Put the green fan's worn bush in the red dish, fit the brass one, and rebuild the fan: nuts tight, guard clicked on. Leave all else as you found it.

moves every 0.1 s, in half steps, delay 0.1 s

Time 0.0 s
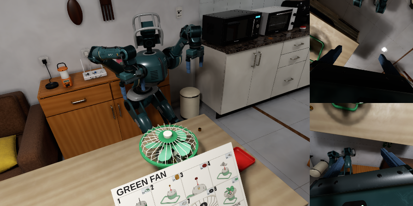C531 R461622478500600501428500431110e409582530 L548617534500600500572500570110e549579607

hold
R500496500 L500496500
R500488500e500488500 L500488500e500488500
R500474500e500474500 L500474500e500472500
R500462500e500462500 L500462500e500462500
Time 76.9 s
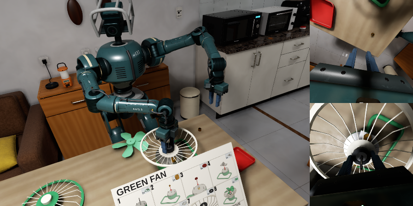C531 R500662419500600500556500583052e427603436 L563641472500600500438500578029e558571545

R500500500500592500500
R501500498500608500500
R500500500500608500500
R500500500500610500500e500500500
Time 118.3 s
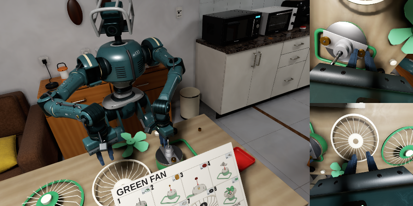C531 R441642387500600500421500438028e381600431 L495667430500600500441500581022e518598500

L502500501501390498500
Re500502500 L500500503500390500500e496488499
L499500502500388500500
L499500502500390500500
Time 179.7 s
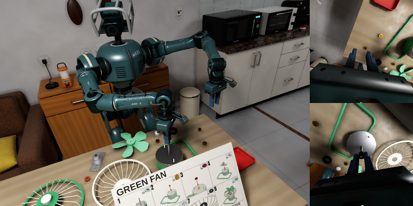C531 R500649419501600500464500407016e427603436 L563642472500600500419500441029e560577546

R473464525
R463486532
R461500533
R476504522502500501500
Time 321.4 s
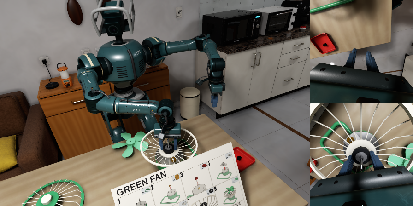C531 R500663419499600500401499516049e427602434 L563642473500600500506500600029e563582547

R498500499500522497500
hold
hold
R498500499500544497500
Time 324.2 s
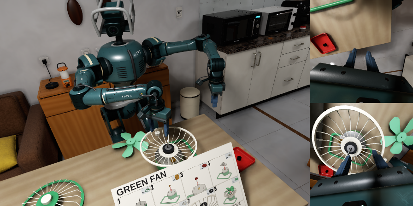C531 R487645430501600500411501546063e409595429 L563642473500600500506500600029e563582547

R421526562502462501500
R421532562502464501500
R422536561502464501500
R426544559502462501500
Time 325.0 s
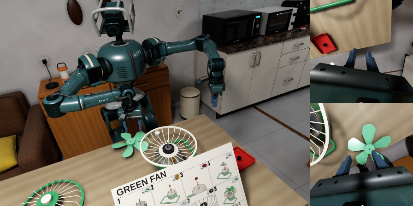C531 R456661453501600500400501494060e384602430 L563642473500600500506500600029e563582547

R473586522502466501500
R487556510500478500500
R496520502
hold
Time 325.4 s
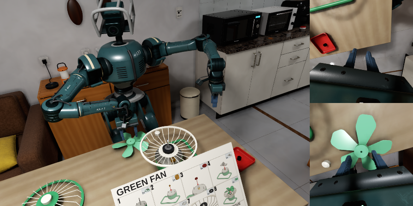C531 R449677458501600500405501470060e380608431 L563642473500600500506500600029e563582547

hold
R501518498
R501534498
R500532500
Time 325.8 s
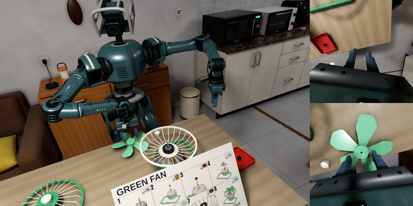C531 R449678458500600500405501470060e380609431 L563642473500600500506500600029e563582547

R499520502
R500508500
R500502500
hold
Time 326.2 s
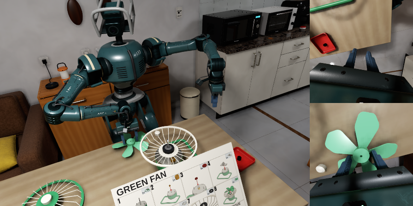C531 R449683458500600500405500470060e380611432 L563642473500600500506500600029e563582547

R500500500499500502460
R500500500499500502460
R500500500500500500460
R500500500500500500460
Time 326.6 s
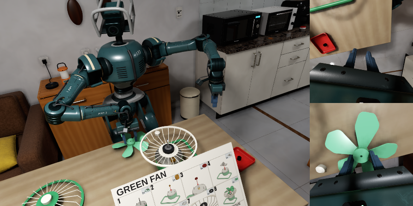C531 R449683458500600500405500470045e381611432 L563642473500600500506500600029e563582547

R500500500500500500490
R500500500500500500490
R500500500500500500490
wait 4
R500490500
R500474500
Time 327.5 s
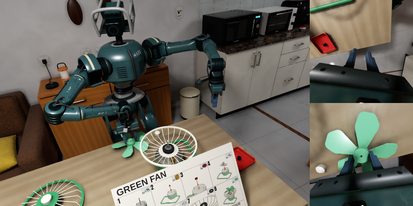C531 R449682458500600500405500470045e381611432 L563642473500600500506500600029e563582547

R500440500500490500500
R500408500500480500500e492450494
R502392501500476500500
R503392500500476500500
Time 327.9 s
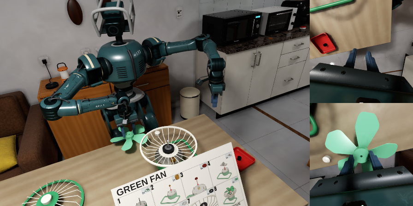C531 R449665458500600499409500459045e380602431 L563642473500600500506500600029e563582547

R508398493502476501500
R521406483502476501500
R547430463500476500500
R567456443500476500500
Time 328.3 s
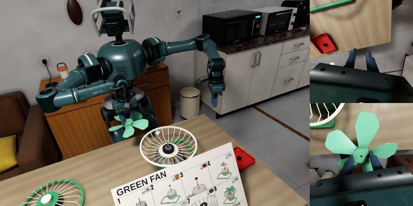C531 R454645454500600500418500443045e383594430 L563642473500600500506500600029e563582547

R577474434500476500500e562482492
R581482432498478499500
R581486432498478499500
R581490432498476499500
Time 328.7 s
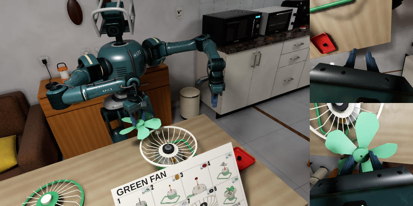C531 R472641440499600500429500429045e398592428 L563642473500600500506500600029e563582547

R583494430498476499500
R583496430498476499500
R583500430498476499500
R583500430498476499500e590490522
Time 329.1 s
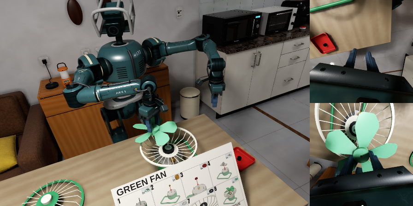C531 R490639425500600501443501418045e415592430 L563642473500600500506500600029e563582547

R579502432498478499500
R575500437497480498500
R550502458497486500500
R519502482497494500500
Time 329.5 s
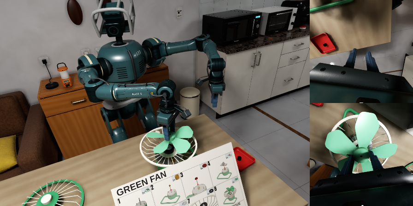C531 R504639413500600501455501411045e430591435 L563642473500600500506500600029e563582547

R502502494
hold
hold
R493504509
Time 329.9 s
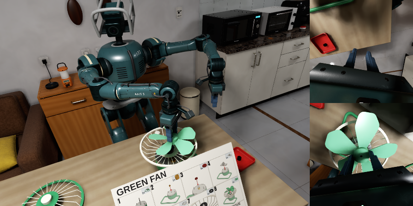C531 R505639412500600500456500410045e434591437 L563642473500600500506500600029e563582547

R482506524
R474508530
R474508530
R483508522
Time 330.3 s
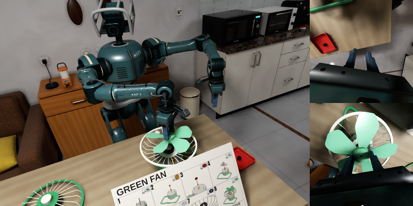C531 R500641418500600500456500410045e427592434 L563642473500600500506500600029e563582547

hold
R499508502
R500514500
R500512500
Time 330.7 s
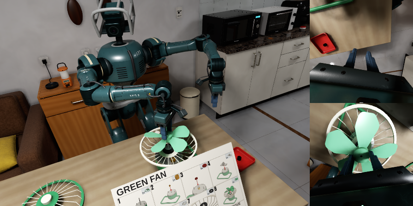C531 R499643419500600500456500410045e425593433 L563642473500600500506500600029e563582547

hold
hold
R500526500
R500550500e498518499
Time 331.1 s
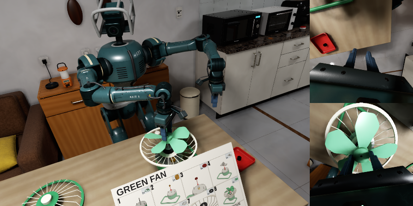C531 R499644419500600500456500410045e425593433 L563642473500600500506500600029e563582547

R498546499
R498524499500500500515
R498510499
hold
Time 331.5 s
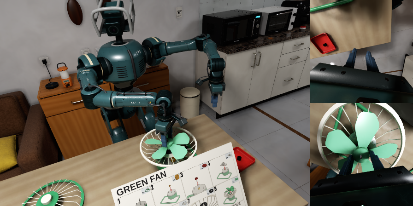C531 R499652419500600500456500410053e425597433 L563642473500600500506500600029e563582547

R500500500
hold
hold
R500474500
R499450507500496500497
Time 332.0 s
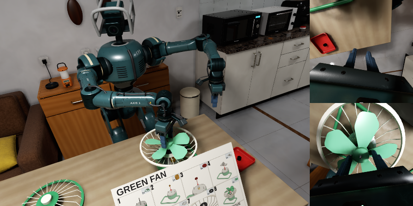C531 R499652419500600500456500410060e425597433 L563642473500600500506500600029e563582547

R494448536500484500500
R484464569500470500500
R479484588500464500500e473488492
R477500594500462500495
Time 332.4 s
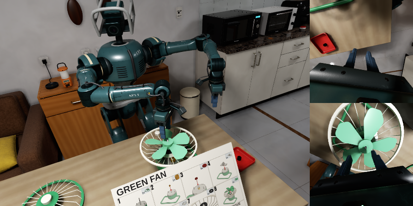C531 R498643427500600500467500405057e422593432 L563642473500600500506500600029e563582547

R479514595500462500500
R477520594502462501497
R479528592502462501500
R480536591502462501497
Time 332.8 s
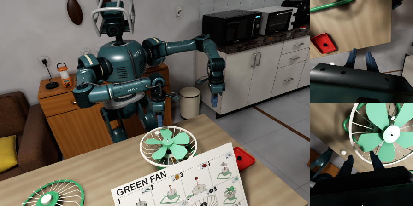C531 R493645447500600499495500400049e419594431 L563642473500600500506500600029e563582547

R481544586500462500500e510516503
R482552582500462500497
R483562573502462501500
R485572562502462501497
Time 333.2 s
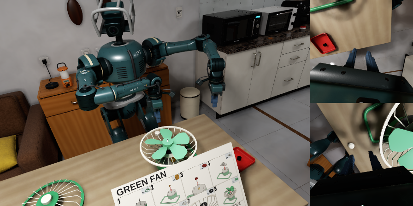C531 R488656468500600499528499404043e422600432 L563642473500600500506500600029e563582547

R490582545500462500500
R492588529500466500500
R496574515500480500500
R500550503
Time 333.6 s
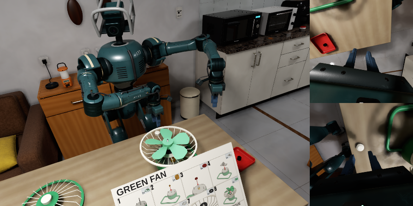C531 R485674477500600500552500414040e424609434 L563642473500600500506500600029e563582547

R500526500
R498508499500500500500
hold
hold
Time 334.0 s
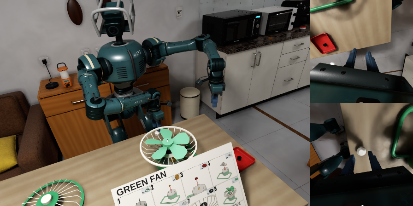C531 R485678477500600500553500415040e424611434 L563642473500600500506500600029e563582547

R500518500
R500536500500502500500
R500544500500504500500e499520504
R500542500e503514505
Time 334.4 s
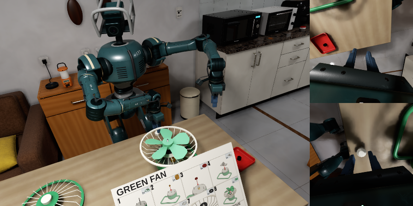C531 R485682477500600500552500415040e424613435 L563642473500600500506500600029e563582547

R500526500500502500500
R500508500
hold
R500500500500500500460
hold
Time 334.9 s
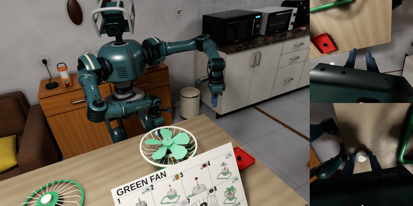C531 R485688477500600500550500414040e425615435 L563642473500600500506500600029e563582547

hold
hold
hold
hold
R500472500
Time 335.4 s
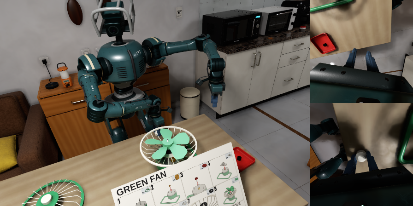C531 R485688477500600500550500414030e425615435 L563642473500600500506500600029e563582547

R500444500
R500432500
R500438500500492500500
R500460500500454500500
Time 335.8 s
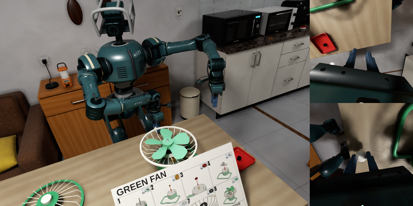C531 R485678477500600500551500414030e424611434 L563642473500600500506500600029e563582547

R500486500500412500500
R500500500500394500500
R500500500500390500500e507480501
R500500500500388500500
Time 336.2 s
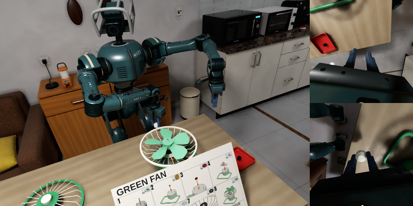C531 R485673477500600500592500461030e425605433 L563642473500600500506500600029e563582547

R501494498500394500500
R504462485500424500500
R507428472500454500500
R511420453500470500500
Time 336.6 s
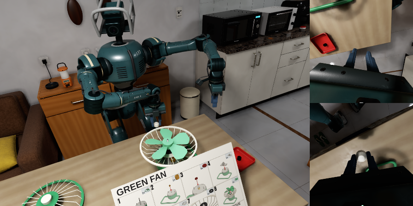C531 R486670476500600500597500523030e425602433 L563642473500600500506500600029e563582547

R514428440500472500500
R517436430500472500500
R519442424500472500500e487468497
R520450419500472500500e488470499
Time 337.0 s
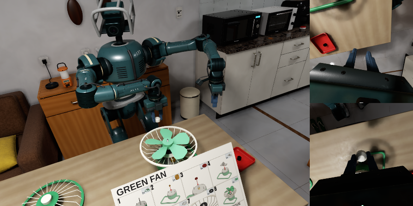C531 R489654463500600500590500544030e420594431 L563642473500600500506500600029e563582547

R520454416498472499500
R519458414498472499500
R519462414500472500500
R521466412500472500500
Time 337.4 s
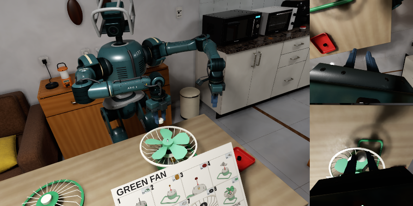C531 R493644445500600500579500561030e419589431 L563642473500600500506500600029e563582547

R522472410497470500500
R522482410497470500500
R520490416498474499500e530492511
R512498446498484499500
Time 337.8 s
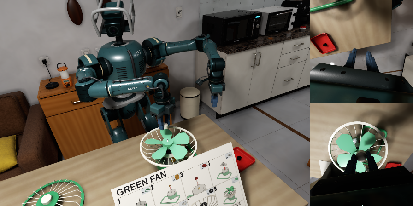C531 R498637426500600500564500577030e423588433 L563642473500600500506500600029e563582547

hold
hold
hold
R500518500
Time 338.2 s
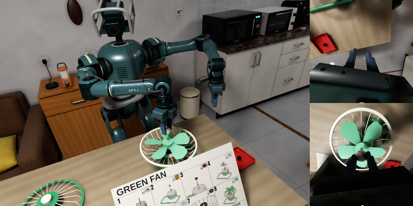C531 R499637419500600500558500581030e425587434 L563642473500600500506500600029e563582547

R501536498
R501544498
R503540500
R500526500
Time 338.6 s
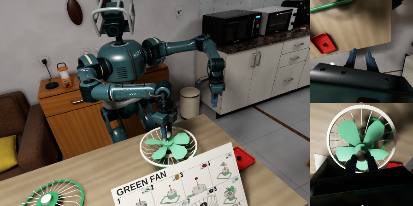C531 R500644419500600500558500581030e426591433 L563642473500600500506500600029e563582547

R500510500
R500508500
R500514500
R500516500
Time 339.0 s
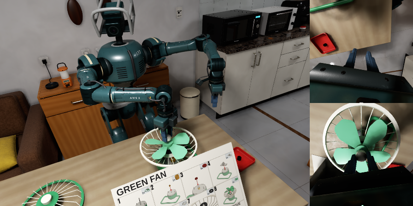C531 R500647419500600500558500581030e426592433 L563642473500600500506500600029e563582547

R500516500
hold
hold
hold
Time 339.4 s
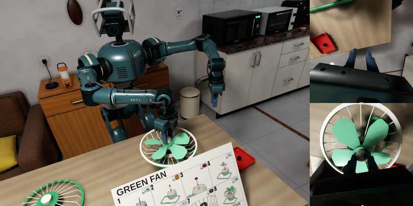C531 R500650419500600500558500581030e426593433 L563642473500600500506500600029e563582547

R498504499500544500500
R497504500500590500500e498496499
R497504500500610500500
R499504502500612500500
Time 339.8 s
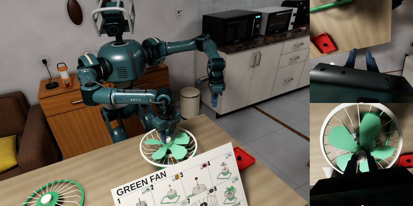C531 R500650419500600500586500550030e426593433 L563642473500600500506500600029e563582547

R499504502500612500500e500498500
R499504502501612498500
R499504502501610498500
R500504500501610498500e498500499
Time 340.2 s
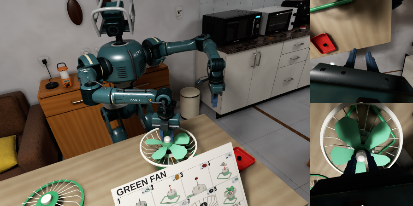C531 R499650419500600500595500470030e425593433 L563642473500600500506500600029e563582547

R502504501501612498500
R502504501501612498500e500494500
R502504501501610498500
R502504501500610500500
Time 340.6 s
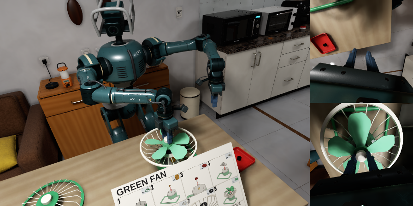C531 R499650419500600500543500410030e425592433 L563642473500600500506500600029e563582547

R503502500500612500500
R501502498501612498500e498498499
R501502498501612498500
R501502498500610500500e502492501
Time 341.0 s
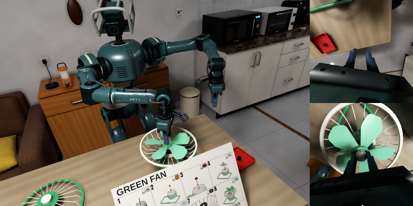C531 R499650419500600500454500411030e425592433 L563642473500600500506500600029e563582547

R501502498500610500500
R502502497501612498500
R502502497501612498500e497496500
R501502496500610500500
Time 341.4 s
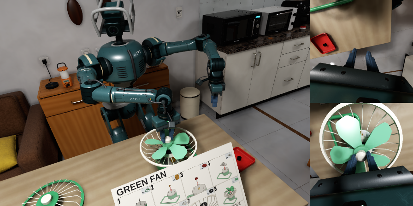C531 R499650419500600500407500464030e426591433 L563642473500600500506500600029e563582547

R500502497500610500500
R500502497500612500500e497496500
R500502497500612500500
R500502497500610500500
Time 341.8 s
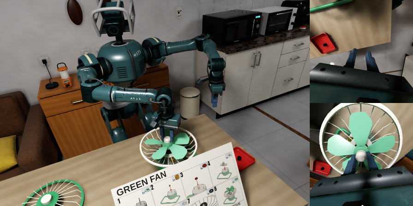C531 R500650419500600500415500553030e426590434 L563642473500600500506500600029e563582547

R500502497500610500500e497496500
R500502497500604500500
R498502499500566500500
hold
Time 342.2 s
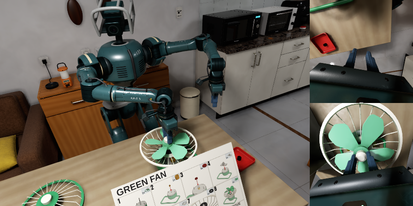C531 R500650419500600500465500594030e426589434 L563642473500600500506500600029e563582547

hold
hold
R498502499500456500510e497498500
R498502499500410500500
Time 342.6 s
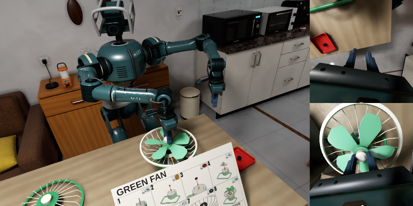C531 R500650419500600500466500594030e426589434 L563642473500600500506500600029e563582547

R498500499500392500500
R500500500500392500500e500502500
R500500500500392500500
R502498501500392500500
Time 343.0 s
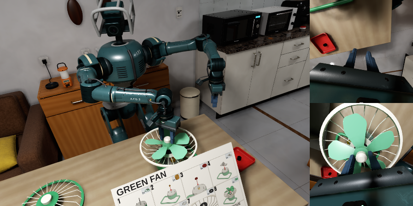C531 R499650419500600500409500542040e426590434 L563642473500600500506500600029e563582547

R500500500500392500500e500500500
R500500500500392500500
R500498500500394500500
R500500500500394500500
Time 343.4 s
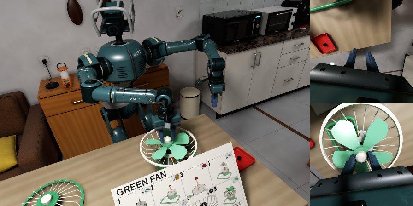C531 R500650419500600500407500464040e426590433 L563642473500600500506500600029e563582547

R500500500500392500500e500502500
R500500500500392500500
R500500500500392500500
R500502500500392500500e497500500
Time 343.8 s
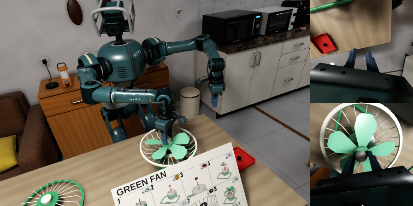C531 R500650419500600500471500404040e426592433 L563642473500600500506500600029e563582547

R500500500500392500500
R500498500500392500500
R500500500500394500500
R500502500498394499500e498500499
